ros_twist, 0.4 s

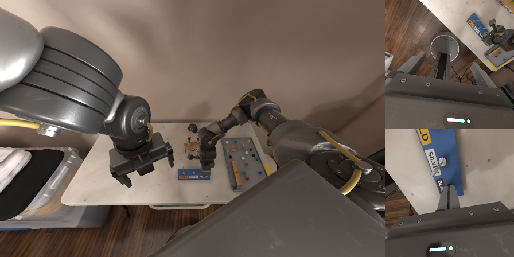R 386 -256 46, 0 1 -100, 89 -46 0, 2. L 317 -10 430, 0 0 -100, 0 -100 0, 110. Base. Camera 120 -38 779, 60 -32 -73, -47 -88 0

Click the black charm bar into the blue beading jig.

right_twist: {linear: {x: -0.001, y: 0.000, z: 0.005}, angular: {x: 0.00, y: 0.00, z: 0.00}}
right_gripper: {position: 0.014}
left_twist: {linear: {x: 0.000, y: 0.000, z: 0.000}, angular: {x: 0.00, y: 0.00, z: 0.00}}
left_gripper: {position: 0.110}
cmd_vel: {linear: {x: 0.000, y: 0.000}, angular: {z: 0.000}}
